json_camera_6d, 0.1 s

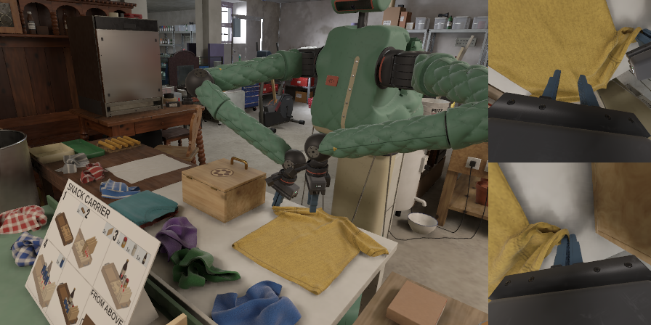R 125 166 1278, -25 82 52, -70 -53 49, 3. L 224 140 1075, -1 89 45, 3 -45 89, 34. Camera 616, 2 -94 -35
{"right": {"position": [0.125, 0.166, 1.278], "rotation": [-0.671, 0.241, -0.701, -0.698, -0.525, 0.487], "gripper": 0.003}, "left": {"position": [0.224, 0.140, 1.075], "rotation": [-1.000, -0.022, 0.019, 0.027, -0.450, 0.893], "gripper": 0.034}}

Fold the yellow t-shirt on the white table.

{"right": {"position": [0.125, 0.166, 1.278], "rotation": [-0.671, 0.241, -0.701, -0.698, -0.526, 0.487], "gripper": 0.002}, "left": {"position": [0.185, 0.146, 1.063], "rotation": [-0.992, 0.037, -0.117, -0.122, -0.428, 0.896], "gripper": 0.034}}
